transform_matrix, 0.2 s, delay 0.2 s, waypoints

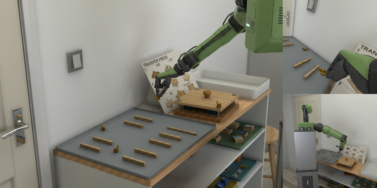R 376 -522 123, 28 12 -95, 89 -40 21, 0, tips 15 39 124, 16 54 126, 6 44 66, -10 42 59. Base. Camera 631 1408 766, -8 -95 -31, -100 9 -2
matrix: 0.361 0.891 0.275 0.376 0.908 -0.403 0.116 -0.522 0.215 0.208 -0.954 0.123; gripper: 0.000; thumb: 0.015 0.039 0.124; index: 0.016 0.054 0.126; middle: 0.006 0.044 0.066; ring: -0.010 0.042 0.059
base: 0.000 0.000 0.000

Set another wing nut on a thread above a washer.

matrix: 0.143 0.986 0.087 0.315 0.971 -0.156 0.181 -0.549 0.192 0.059 -0.980 0.128; thumb: 0.016 0.046 0.122; index: 0.017 0.046 0.124; ring: -0.010 0.040 0.060
